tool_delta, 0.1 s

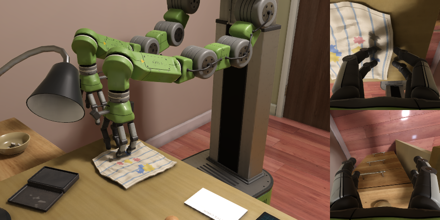R -261 519 1138, 0 100 0, 61 0 -79, 126, tips 18 -74 147, 18 74 147, -18 74 147, -18 -74 147. L -140 525 903, -5 100 -5, -66 0 75, 36, tips 18 26 147, 18 -26 147, -18 -26 147, -18 26 147. Camera 1284, 0 41 91, 100 0 0

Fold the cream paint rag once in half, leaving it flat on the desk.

R500500500500500500500 L499500506500500500500t500500500i500500500m500500500r500500500
